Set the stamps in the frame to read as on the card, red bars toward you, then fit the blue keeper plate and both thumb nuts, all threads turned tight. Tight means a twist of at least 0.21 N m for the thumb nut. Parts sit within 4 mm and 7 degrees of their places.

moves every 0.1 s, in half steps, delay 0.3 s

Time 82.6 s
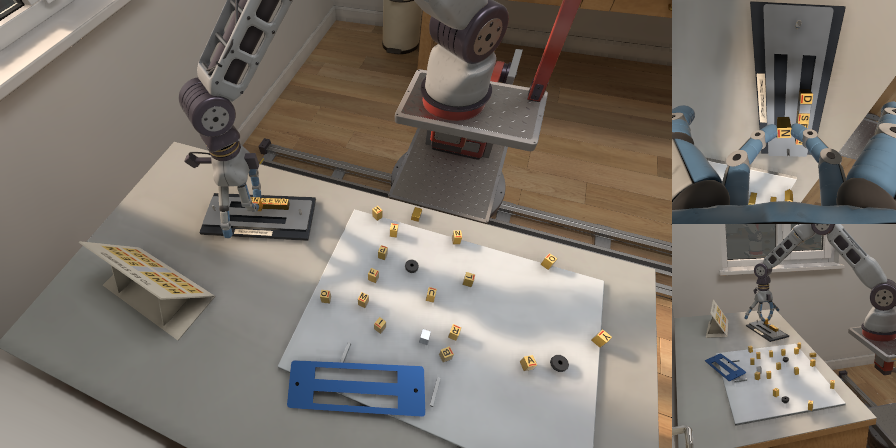C554 R437666389500600500507500600126t518402631i518604628m482514650r482485649e501546429

R493524507
R500516500
hold
R500500500500502500500
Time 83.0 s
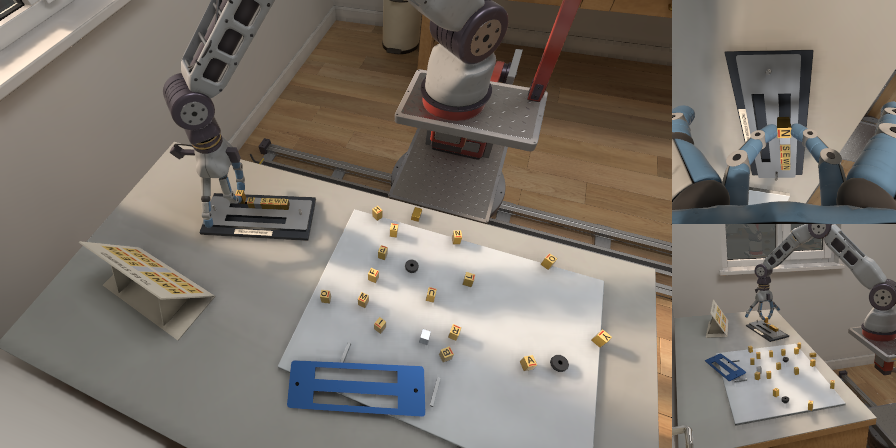C554 R427671397499600500511500599126t518402631i518604628m482514650r482485649e494552432

R500498500
hold
hold
R500502500502500500500
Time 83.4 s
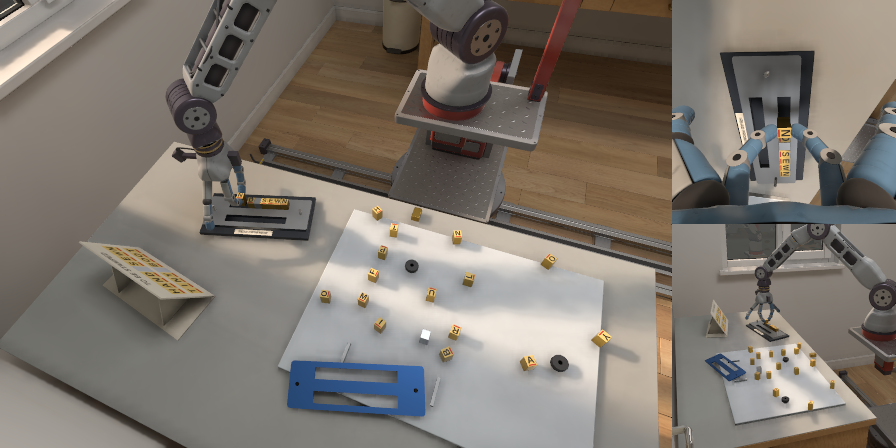C554 R427673397499600500512500599126t518402631i518604628m482514650r482485649e493552431

R500504500506500499500
R500506498508500497500
R502506498
R502508500
R502510500
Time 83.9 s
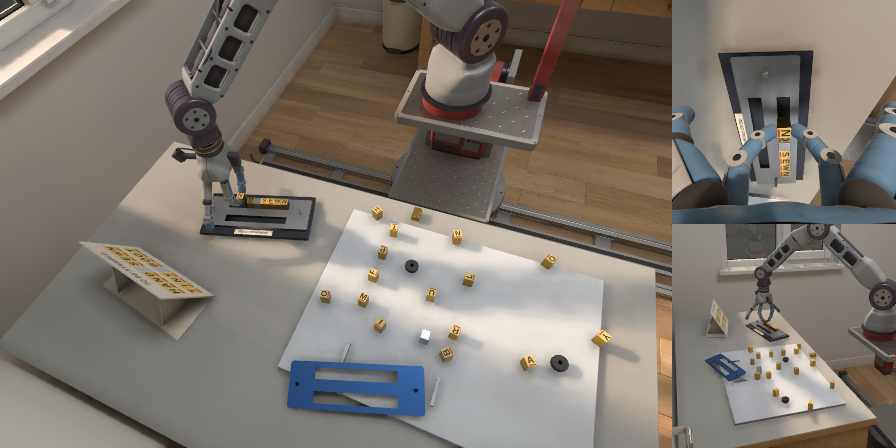C554 R427673397499600502512498599126t518402631i518604628m482514650r482485649e493553430

R502512500
R502510500
R504506499
R506504499
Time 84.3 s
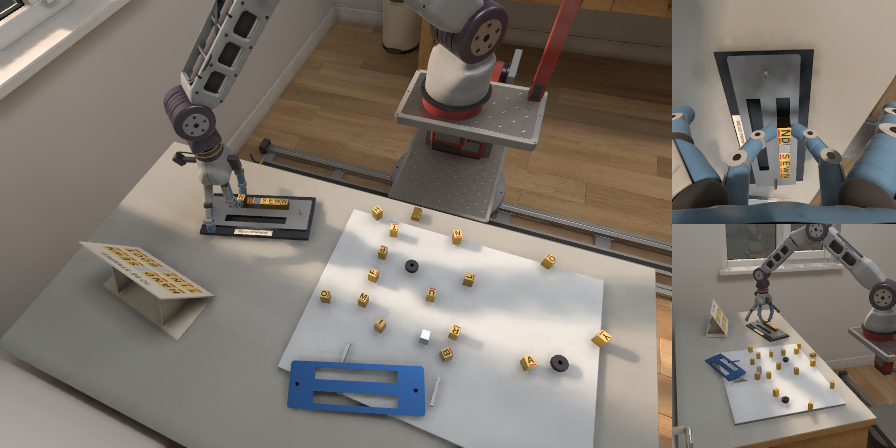C554 R427675397500600504512496599126t518402631i518604628m482514650r482485649e492554430

R506502499
hold
hold
hold
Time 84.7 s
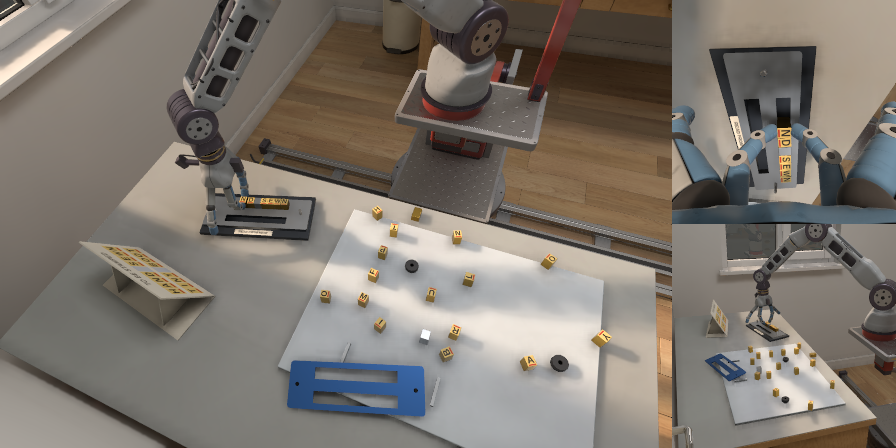C554 R428676397500600504512496599126t518402631i518604628m482514650r482485649e492554429

Rm500503500r500497500
Rm500505500r500495500
Rm500506500r500494500
Rm500503500r500497500
Rm500501499r500500499
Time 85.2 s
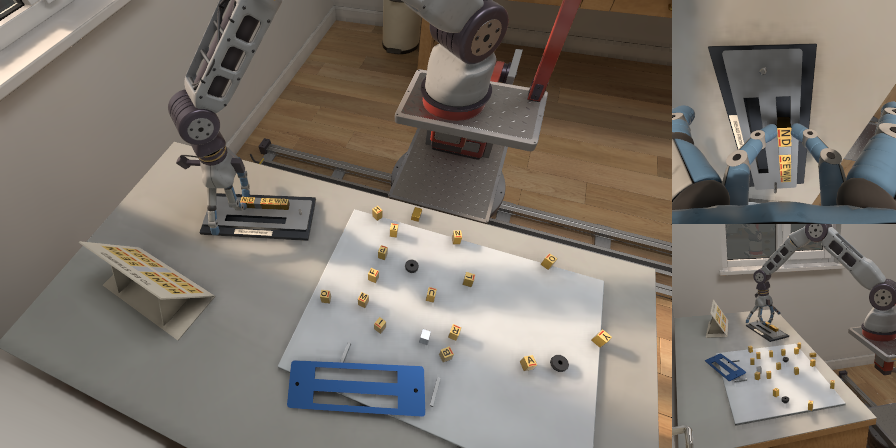C554 R428676397500600504512496599126t518402631i518604628m482516650r482484649e492554429

Rm500499498r500501498
hold
Rm500500498
Rm500501499
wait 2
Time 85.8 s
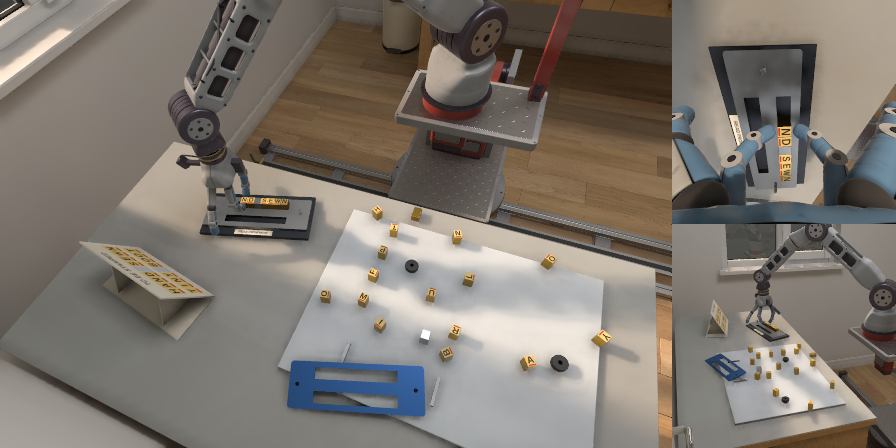C554 R428676397500600504512496599126t518402631i518604628m482518647r482481647e492554429

R500486500
R504470497
R520454487500498500500
R540454472500496500500
R564466454498496500500
R580488441500494500500
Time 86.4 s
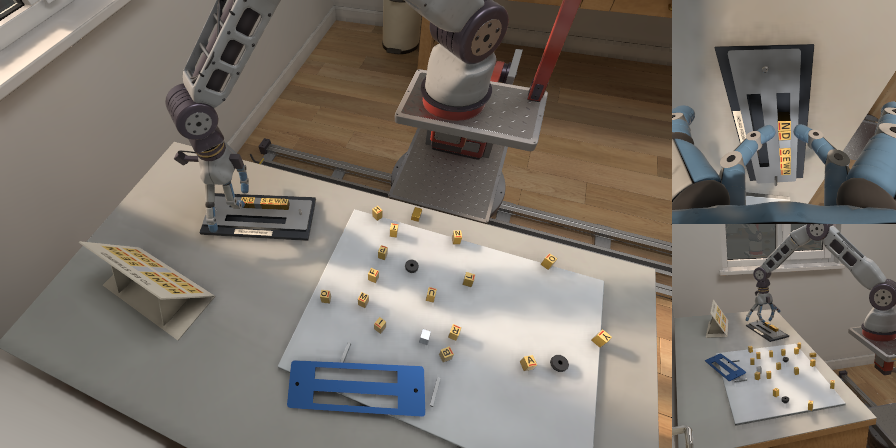C554 R430671396500600503512496599126t518402631i518604628m482519647r482481647e495551430

R587498436500494500500
R589500436500494500500
R588500438498494500500
R587500436500494498500
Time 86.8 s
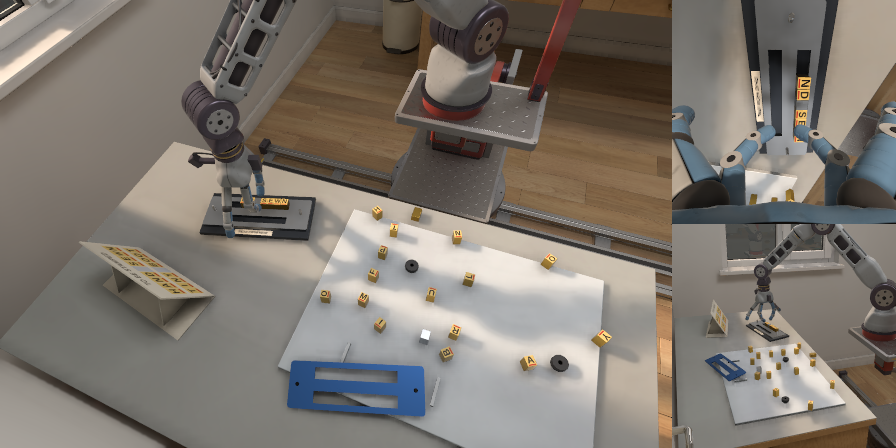C554 R443667387500600503508497600126t518402631i518604628m482519647r482481647e503546427

R587500436500494498500
R587500436498494498500
R588500438498494500500
R587500436500494500500
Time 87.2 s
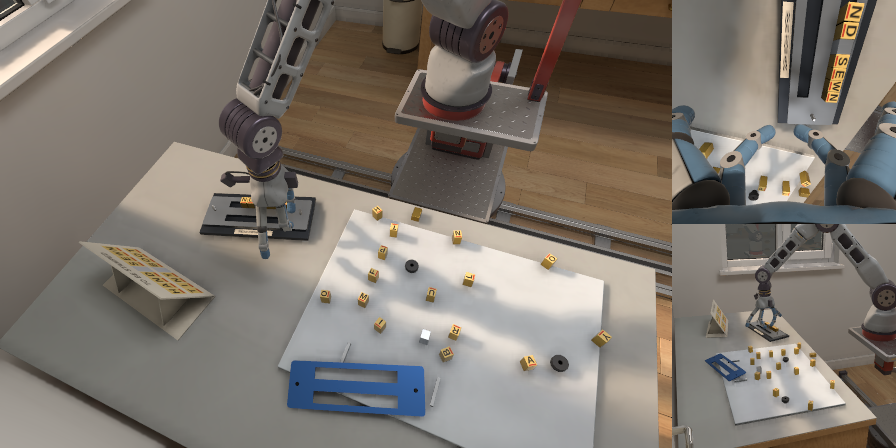C554 R461667374500600503504497600126t518402631i518604628m482519647r482481647e512542421

R589500436500494498500
R587500436498494498500
R587500436498494500500
R587500436498494500500
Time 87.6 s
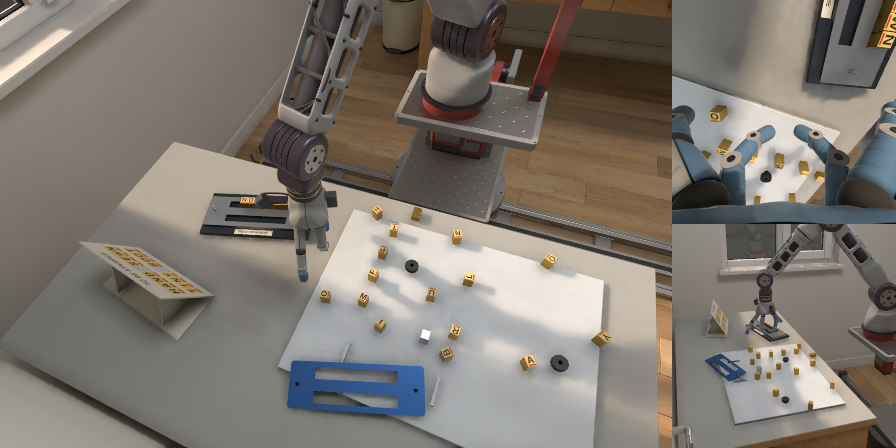C554 R480667360499600503499497600126t518402631i518604628m482519647r482481647e522540414

R587500436500494498500
R588500438500494498500
R587500436500494500500
R587500436498494500500
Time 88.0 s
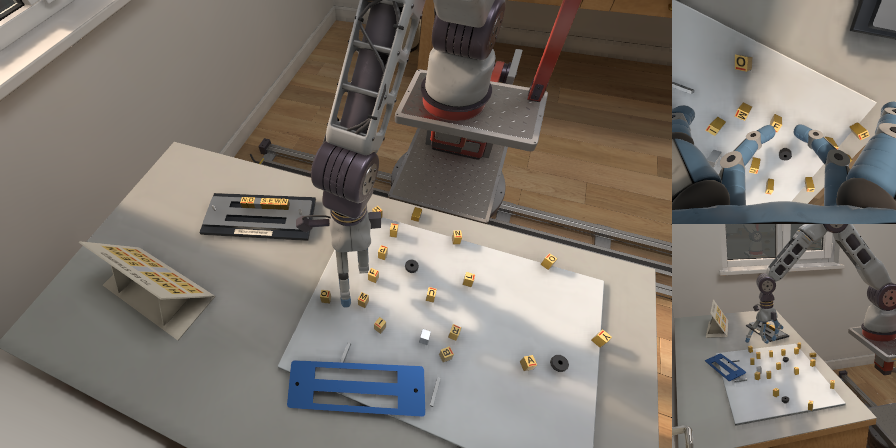C554 R499667347499600502495498600126t518402631i518604628m482519647r482481647e531540408

R587502436498494498500
R587500436498494498500
R587500436500494500500
R588500438500494500500
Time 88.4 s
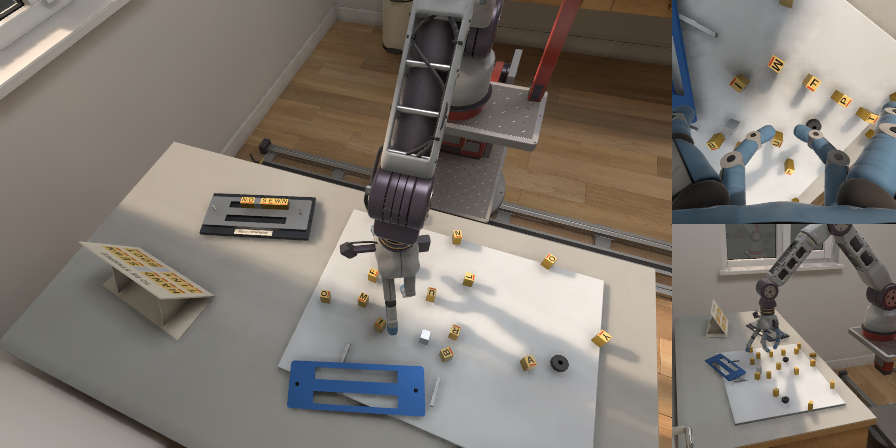C554 R518667334499600502491498600126t518402631i518604628m482519647r482481647e540542401

R587500436498494498500
R587500436498494498500
R587502436498494500500
R588502438500494500500
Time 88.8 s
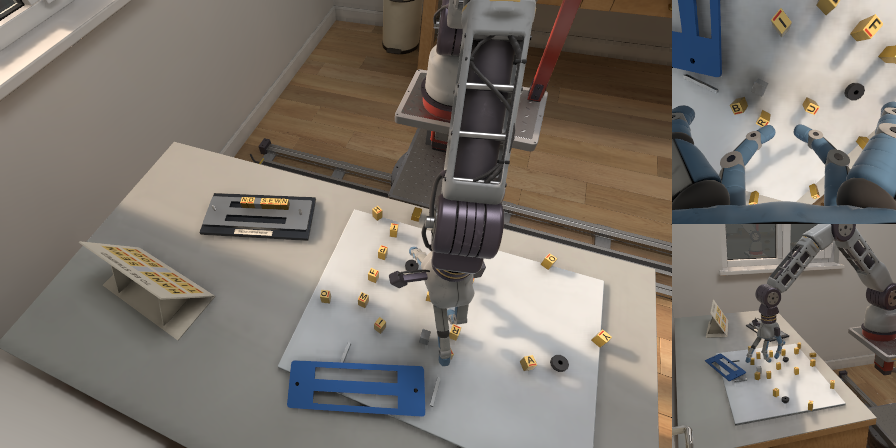C554 R536667321499600501486499599126t518402631i518604628m482519647r482481647e549546394

R587500436500494498500
R582502439498494498500
R567514451
R549526464498496500500
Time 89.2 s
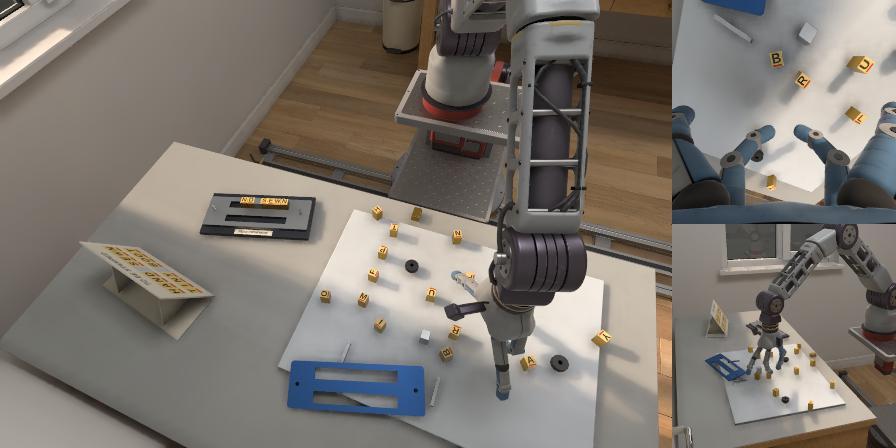C554 R555667308499600501482499598126t518402631i518604628m482519647r482481647e559552387

R527530480
R509526495
R500516500
hold
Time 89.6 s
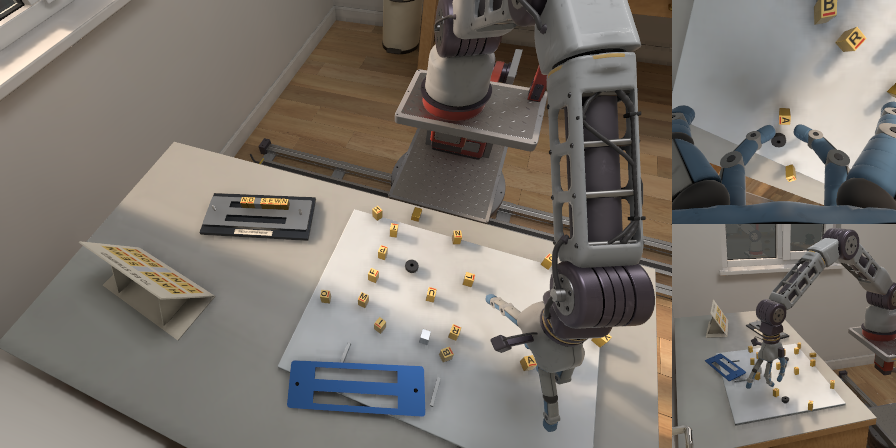C554 R568670299499600500479500598126t518402631i518604628m482519647r482481647e566560381

R500500500
hold
hold
R496506503
R493512507
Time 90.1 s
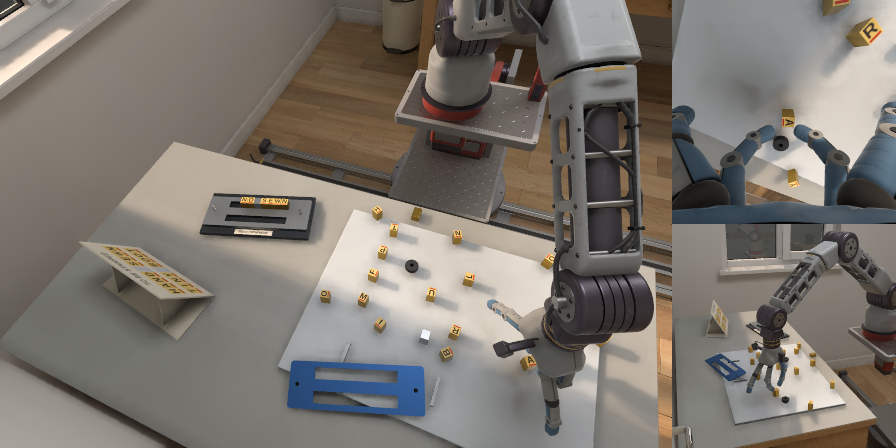C554 R569673299500600500479500598126t518402631i518604628m482519647r482481647e567562379

R493518507500502500500
R497518505
R498518500
R498514500
R500508500
